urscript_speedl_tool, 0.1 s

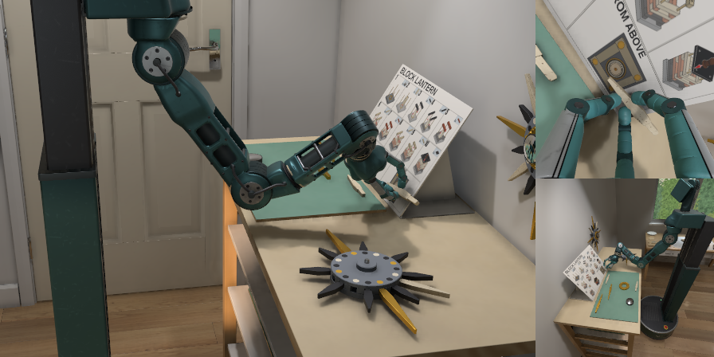R 314 683 1586, 65 71 26, 61 -29 -73, 15, tips 0 -15 152, 17 10 153, -11 6 152. Base. Camera 742, 1 39 92, 100 -2 0

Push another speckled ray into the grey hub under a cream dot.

speedl(in_tool([-0.097, 0.102, 0.013, -0.52, 0.38, -1.75]), a=5)
rq_move(255)
set_thumb([0.000, 0.000, 0.000])
set_index([0.000, 0.000, 0.000])
set_middle([0.000, 0.000, 0.000])
set_base([0.000, 0.000, 0.00])
